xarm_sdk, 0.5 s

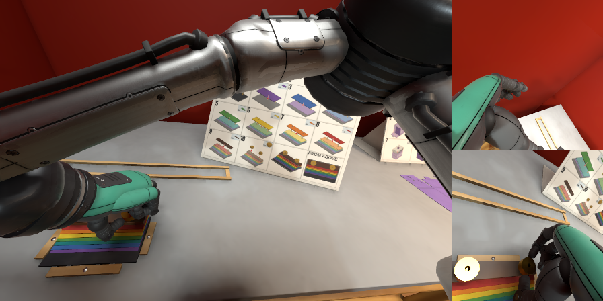R 450 47 27, 0 -1 -100, 71 -71 0, 16, tips 17 25 106, 17 68 108, 6 44 68, -10 41 60, -22 41 53. L 238 329 386, 80 -49 -36, -48 -87 10, 96, tips 15 12 123, 21 -106 124, 4 -106 125, -13 -107 122, -28 -104 102. Base. Head -20 14. Camera 257 -32 307, 75 -33 -57, -32 -94 13
right.set_servo_cartesian([449.9, 46.7, 26.7, 179.8, 0.3, 45.2])
right.set_gripper_position(146)
right.move_thumb(16.9, 24.6, 106.5)
right.move_index(17.0, 68.3, 108.1)
right.move_middle(6.1, 43.8, 67.5)
right.move_ring(-10.3, 41.0, 60.1)
right.move_little(-21.7, 40.7, 53.3)
left.set_servo_cartesian([238.4, 328.9, 386.1, 164.0, -67.9, -14.2])
left.set_gripper_position(850)
left.move_thumb(15.1, 12.0, 123.1)
left.move_index(21.1, -105.7, 124.2)
left.move_middle(4.0, -106.2, 125.3)
left.move_ring(-12.6, -106.9, 121.5)
left.move_little(-28.1, -104.4, 102.2)
base.move(0.0, 0.0, 0.0)
head.move(-20.1, 14.3)

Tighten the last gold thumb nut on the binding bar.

right.set_servo_cartesian([454.1, 47.2, 25.4, 180.4, 0.2, 109.2])
right.set_gripper_position(135)
right.move_thumb(17.0, 24.9, 106.5)
right.move_index(16.9, 68.5, 108.1)
right.move_middle(6.1, 43.4, 73.9)
right.move_ring(-10.3, 41.1, 63.4)
right.move_little(-21.4, 39.7, 57.6)
left.set_servo_cartesian([238.2, 328.8, 386.1, 164.0, -67.9, -14.2])
base.move(-0.1, 0.1, 0.0)
head.move(-19.9, 14.3)
